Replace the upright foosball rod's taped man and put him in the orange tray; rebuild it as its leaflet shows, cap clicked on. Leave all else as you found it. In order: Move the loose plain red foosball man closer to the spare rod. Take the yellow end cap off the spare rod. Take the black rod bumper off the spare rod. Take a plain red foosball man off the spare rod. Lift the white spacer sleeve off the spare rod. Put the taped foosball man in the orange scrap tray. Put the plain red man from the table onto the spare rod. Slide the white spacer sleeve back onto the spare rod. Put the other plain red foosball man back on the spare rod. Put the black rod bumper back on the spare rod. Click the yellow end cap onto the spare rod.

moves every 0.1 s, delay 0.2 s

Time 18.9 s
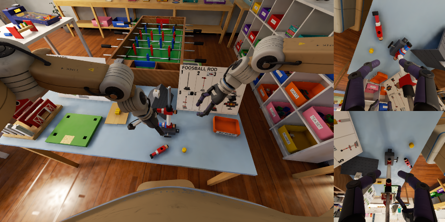C553 R538613337457590504490500400039t500472646i500527647e606530298 L491622321529594518449500586044t500531646i500470646e422537300 E497552

L514483531503497496500
L520498525502498498500t500495500i500508499
L521507518t500496500i500504500
L518509511t500496500i500504500
L512506507t500496501i500504501
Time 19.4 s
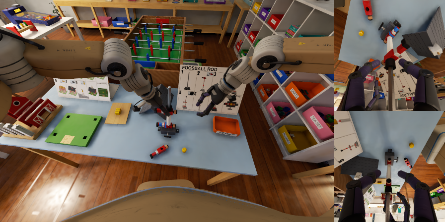C553 R538613337457590504490500400039t500472646i500527647e606530298 L499613338534591523444500583037t500527646i500474646e427533300 E497552

L506502503
Lt500496500i500504500
Lt500494500i500505500
Lt500497500i500505500
Lt500499500i500505500
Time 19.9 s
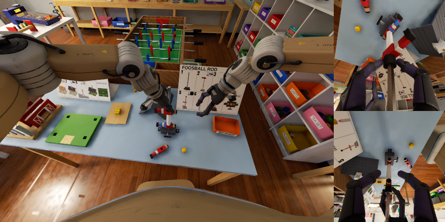C553 R538613337457590504490500400039t500472646i500527647e606530298 L502615340534591524444500583027t500522647i500479647e431535300 E497552

L499498498t500494497i500508497
L499491499t500485494i500519492
R498499499 L499482499t500477490i500529486
R490499500 L499467499t500477490i500530485
R480500500 L499457498
R465502502 L499450498t500478491
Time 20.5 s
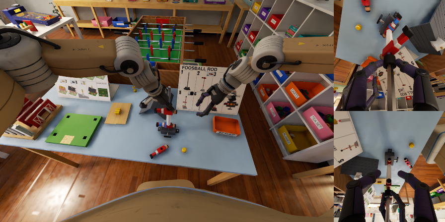C553 R537613337457590504490500400039t500472646i500527647e606530298 L502610340534591524444500583023t500521646i500481646e431533300 E497552

R453505503 L499449498e503467492
R450507503 L499449498
R453510502 L499448498
R462510502t500505499i500492498 L499449498
R469511502t500504500i500495500 L498451497
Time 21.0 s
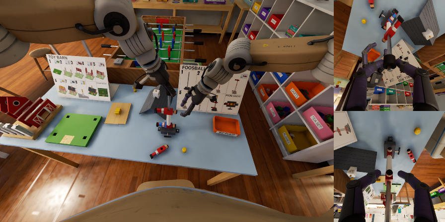C553 R515617339457590504491500400039t500472646i500527647e587533306 L502581340535591524444500583023t500520645i500481646e431514295 E497552

R477509501t500504500 L487460492
R484506501t500503501i500497501 L474474486500499500500
R490502500t500504501i500496501 L465497482
Rt500504500i500495500 L465520481500499500500
Rt500505500i500495500 L474539485499499500500
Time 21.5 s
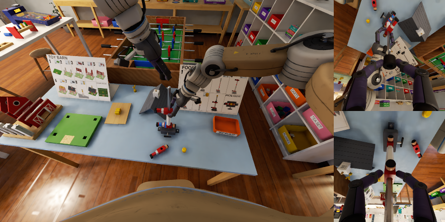C553 R503622341457590504491500400027t500478646i500521647e576537308 L493566336535590525443499582023t500520645i500481646e422505291 E497552

Rt500505500i500494500 L484548490499499500500
Rt500501499i500497499 L489553492499499500500e485530508
Rt500507497i500487495 L490551493500499500500
Rt500514493i500477489 L489551493500499500500
Rt500519492i500471486 L489552493500498500500
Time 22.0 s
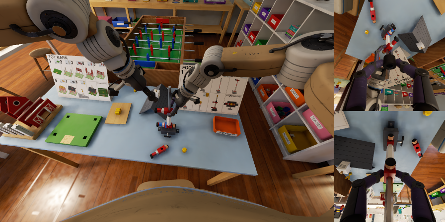C553 R503621341457590504490500400020t500481646i500518647e577537308 L484590331534591525441500581023t500520645i500481646e410520294 E497552

R501499499t500519492i500472486 L489552493
Rt500520491i500471485 L490552493
L490552493500499500500
L490551493500498500500e492534498
L490551493e495531497
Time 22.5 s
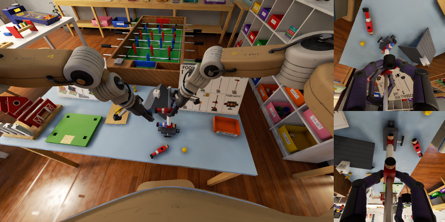C553 R503622341457590504490500400016t500483645i500516646e577537308 L479616328534591525440500580023t500520645i500481646e407535296 E497552

L490550493501499500500
L489551493501499500500
L489552494501498500500
L491549494
L492547495
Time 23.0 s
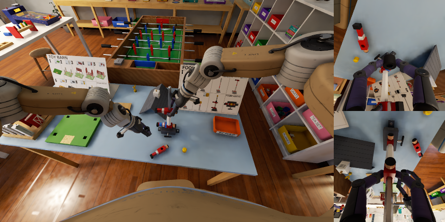C553 R503622341457590504490500400016t500483645i500516646e577537308 L474644325533591526438500578023t500520645i500481646e404553294 E497552

L495539497
L499531498
L501520499
L501511500t500484494i500524490
L501505499500499500500t500494498i500508497
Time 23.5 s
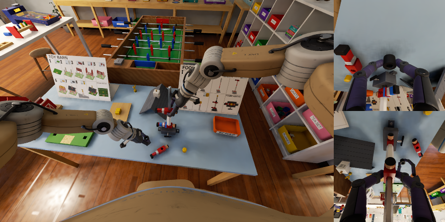C553 R503622341457590504490500400016t500483645i500516646e577537308 L471666323533591526437500578023t500520645i500481646e405568289 E497552

Lt500501500i500499500
Lt500503500i500497500
Lt500505500i500496500e502497502
L500498500t500510500i500490500
L501497500t500507500
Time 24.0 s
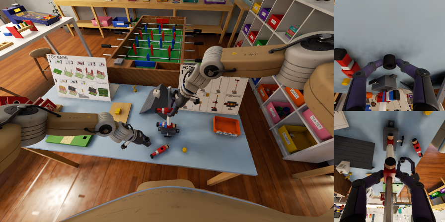C553 R503622341457590504490500400016t500483645i500516646e577537308 L471668323532591527436500577029t500524646i500478646e406570289 E497552

Li500494500
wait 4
L501498499
hold
hold
R502490499e498492499 L500492498
R502480499 L499483498
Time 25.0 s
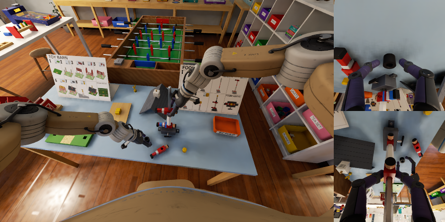C553 R503622341457590504490500400016t500483645i500516646e577537308 L471668323532591527437500577044t500531646i500470646e406570289 E497552

R502466498 L499474497
R502456498 L500467498500501500500t500496500i500504500
R502450499 L508464503501504499500t500495499i500508498
R502448499 L517463509501507499500t500496500i500503500
R502448499t500516493i500474487 L527464514501510499500t500493499i500510498e519476514
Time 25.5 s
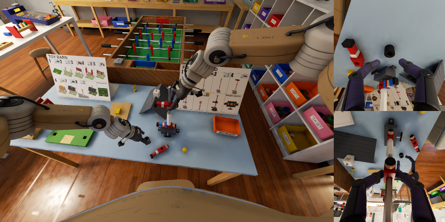C553 R503607340457590505490501400016t500483645i500516646e578529307 L471656323533590527437500578041t500529646i500472646e403564290 E497552

R502447499t500514494i500477489 L533465518501512498500t500501501i500499501
R502449498t500516494i500475488 L534467519501512498500t500501501
R502450498t500518492i500472486 L534470518501511498500
R503450498t500519492i500471485 L533483516501508499500
R506451494t500516493i500475488 L533496515501505499500t500499500i500501500
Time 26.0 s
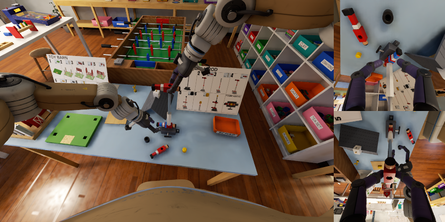C553 R503581341457590505490501400016t500483645i500516646e578514303 L486639332541589522453500588034t500526646i500476646e410553296 E497552

R517467482t500518492i500473486 L528505512t500495499i500506499
R528488472t500519491i500472485e536493489 L523508509t500495500i500504500
R531513474e540508494 L517507506t500495500i500504500
R529532480e535519499 L513505505t500496500i500504500
R523545488499500500500e527527504 L506502502t500495500i500504500
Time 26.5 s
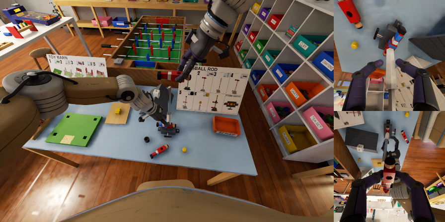C553 R512565333456590505490501401016t500483645i500515646e585504297 L500639339543588519459500591027t500522646i500479646e426553299 E497552

R519550493e521529505 Lt500495500i500504500
R516550496 Lt500501500i500504500
R516549496 Li500504501
R517549496500500500500 Lt500493498i500507498
R517549496 L500498499t500483494i500517493
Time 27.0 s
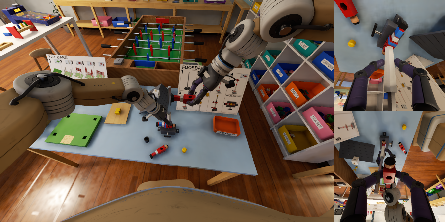C553 R524593329456590504490500400015t500483645i500515646e601519298 L503640340543588520459500591020t500520646i500483647e430554299 E497552

R517549496 L499491499t500476490i500526486
R517550496500500500500e508527500 L499480499t500477489i500528484
R517549496 L499466498t500477489i500529484
R517549496 L499455498
R517548496 L500450498i500529485
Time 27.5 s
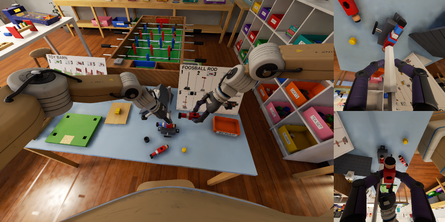C553 R532617328456590503491499400015t500483645i500515646e606532298 L502635340543588520459499591015t500517646i500485646e429552299 E497552

R517550496 L500446498t500478490
R517550496 L499447498e499464499
R517549496e499529497 L499447498e501465498
R516547497e496527497 L499447498
R513544498e493528497 L500447498
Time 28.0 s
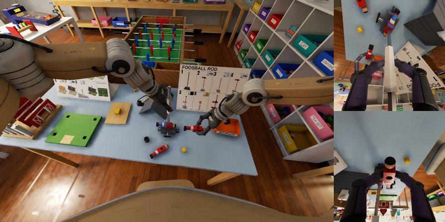C553 R542647326456590503491499400015t500483645i500515646e609550296 L502605340543588520459499591015t500517646i500485646e425532299 E497552

R507539498e490526499 L499449498
R502530498e488521501 L499449498
R499519499 L499448498
R499511499t500514494i500478490 L500446498
R500504499t500505498i500492497 L500448498
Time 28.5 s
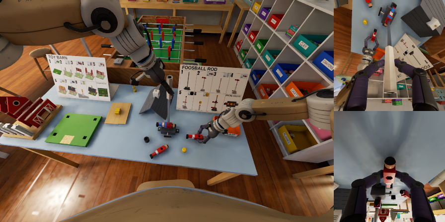C553 R546666325456590503491499400015t500483645i500515646e606561295 L502582340543588520459499591015t500517646i500485646e425519297 E497552

Rt500499500i500501500 L498449497
Rt500497500i500503500 L489452495
R499497499t500495500i500505500 L479461491
R499491499500500500500t500490500i500510500 L465476484e470483487
R500482499 L453491478e453490487
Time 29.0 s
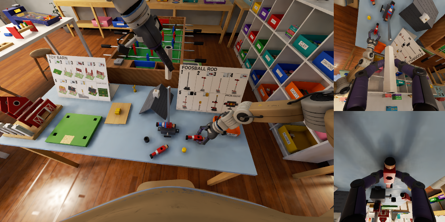C553 R546668326456590504490500400022t500480645i500518646e604564296 L499554338543588520459499591015t500516646i500485646e426502290 E497552

R501473499t500495501 L448499476
R499467501 L451500476
R485471507 L463501482
R469477514t500501500 L475500488
R459484518 L487500494e492498494
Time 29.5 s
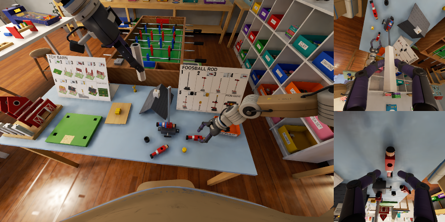C553 R544655327456590504490500400039t500472646i500527646e608556296 L476552328543588521459499591015t500516646i500485646e402501283 E497552

R454488520
R453491519
R454493518501500499500
R457498514
R462504508
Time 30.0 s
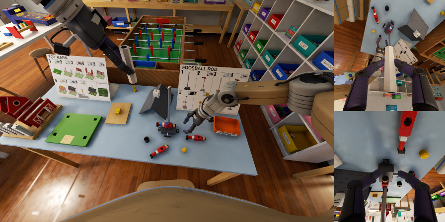C553 R524650336456590503490499400038t500473646i500527646e593556303 L473552327543588520459500591015t500516646i500485646e399500280 E497552

R468508504t500505499i500493499
R474509502t500505500i500496500
R481508501t500505500
R486506500t500504501i500497501
R493502500t500504500i500496500
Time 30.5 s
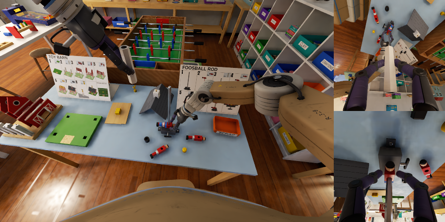C553 R506654340457590504491500400030t500477646i500523646e573560306 L473552327543588520459500591015t500516646i500485646e400500280 E497552

Rt500505500i500496500
Rt500506500i500495500
R501498498t500505500
Rt500503499i500496499
Rt500510495i500485494
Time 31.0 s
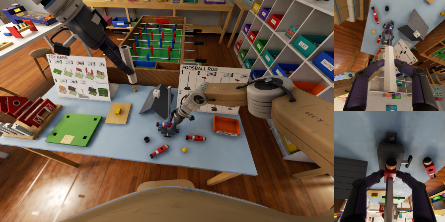C553 R503655341457590504490500400021t500482647i500520647e569561305 L473552327543588520459500591015t500516646i500485646e400500280 E497552

Rt500517492i500476489
Rt500519491i500473487
Rt500520491i500472487
Rt500520490
Rt500521490i500472486
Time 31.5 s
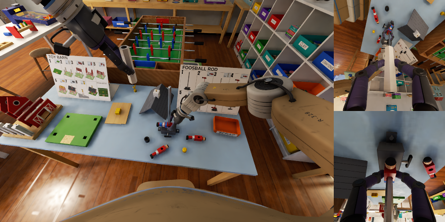C553 R503655341456590504490500400016t500484645i500517645e569561305 L473552326543588520459500591015t500516646i500485646e400500280 E497552

hold
R502494498
R502486498
R503472499e507480505
R502457499e511470506
R502449498e513467505
R502446498e511467504
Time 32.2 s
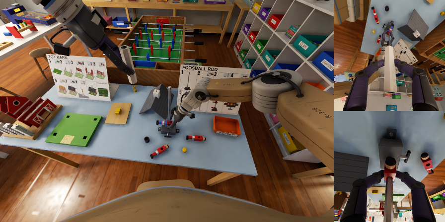C553 R503648340456590505490500400016t500484645i500517645e571558306 L473552326543588520459500591015t500516646i500485646e400501280 E497552

R502445499t500519492i500476489e508465502
R502446499t500520491i500474488
R502446498t500521490i500472486
R502446498
R502446498
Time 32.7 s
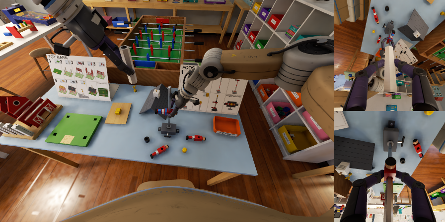C553 R503618341457590505490501400016t500484646i500517646e578536308 L473552326543588520459500591015t500516646i500485646e400501280 E497552

R502446498
R502446498
R502445498
R502446498
R502447498
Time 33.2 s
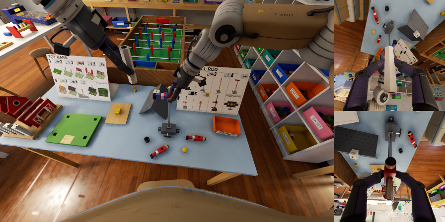C553 R503593340457590505490501400016t500484645i500517646e579523306 L473552326543588520459500591015t500516646i500485646e400500280 E497552

R503446498 Li500530484
R504446498
R514457499500501501500
R533477501500502500500
R547499502500503500500e536499493
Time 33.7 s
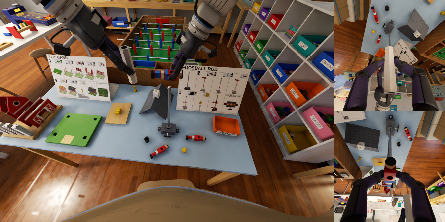C553 R506564341456590505490500401015t500485645i500517645e578506300 L473552327543588520459500591015t500516646i500485646e400501281 E497552

R551518502500504500500
R547530501500504500500
R543537500499504500500
R538539500500504500500
R538541500500504500500
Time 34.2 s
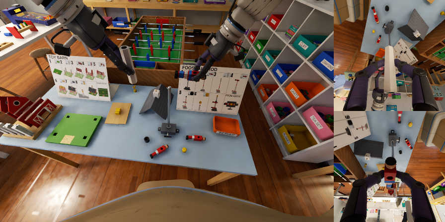C553 R529574342456590508483500401015t500485645i500517645e598512297 L473552327543588520459500591015t500516646i500485646e399501280 E497552

R538541501500504500500
R537539501500504500500
R538540500500504499500
R539541500500504499500
R537539501501504500500
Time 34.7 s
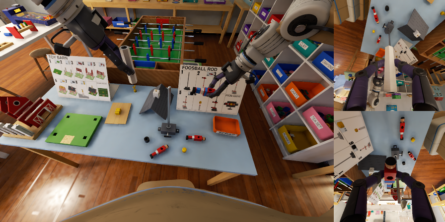C553 R548594343457590510476500403015t500485645i500517645e611523294 L473552327543588520459500591015t500516646i500485646e399501280 E497552

R537539500501504500500
R538540500500504500500e514518491
R538540500500504500500e511517493
R538540501500504500500e507519495
R538540501501504499500e505519496
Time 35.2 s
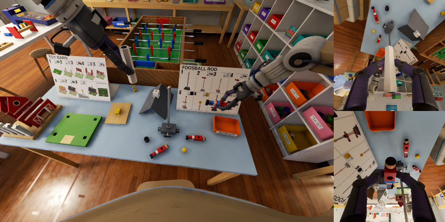C553 R568615344457590513470499405015t500485645i500517645e621534288 L473552327543588520459500591015t500516646i500485646e399500280 E497552

R537540501501504499500
R538540500501505500500
R535539500501504500500
R528538500501503500500
R518535500
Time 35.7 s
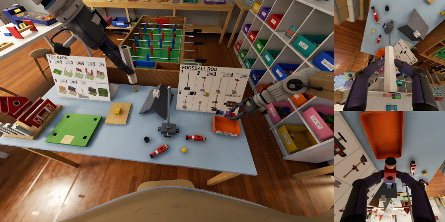C553 R590640345458589516463500407015t500485645i500517645e623547285 L473552327543588520459500591015t500516646i500485646e399501280 E497552

R509528500501502499500
R501516500
R499505499
hold
hold
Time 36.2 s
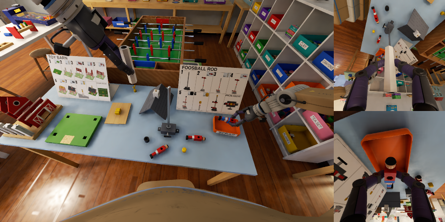C553 R595653346459590518461500408015t500485645i500517645e620555287 L473552327543588520459500591015t500516646i500485646e399501280 E497552

hold
hold
hold
R498497499
hold
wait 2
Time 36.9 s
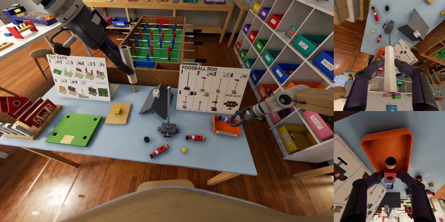C553 R595653346459590518460501408015t500485645i500517645e620555286 L473552327543588520459500591015t500516646i500485646e399501280 E497552

R500507498499500500500
R501516498499501499500
R501524498
R500527498
R499523498
R499513499t500515493i500478490
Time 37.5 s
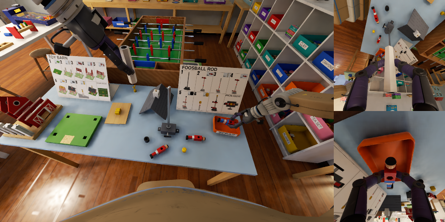C553 R596659346460590517460500409015t500485645i500517645e617559288 L473552327543588520459500591015t500516646i500485646e399501280 E497552

R499505499t500505498i500492497
R499501498t500499500i500501500
Rt500497500i500503500
R500496498t500495500i500504500
R501488498t500493500i500506500
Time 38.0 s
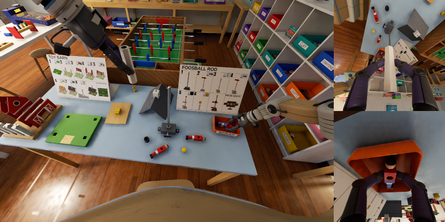C553 R596667346460590518460500409018t500484646i500518646e613565289 L473552327543588520459500591015t500516646i500485646e399501280 E497552

R501479498t500492500i500507500
R499470496499499500500i500505501
R493466493499498500500
R476474489500493500500
R458485484500489500500t500499500i500501500
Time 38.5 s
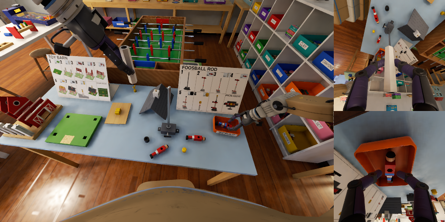C553 R596658345460590517460500408036t500474646i500526646e620557287 L473552327543588520459500591015t500516646i500485646e399501280 E497552

R447493482500487501500e493494510
R446497482499486501500
R445497482499486500500
R445497481500486500500
R446497481500487501500
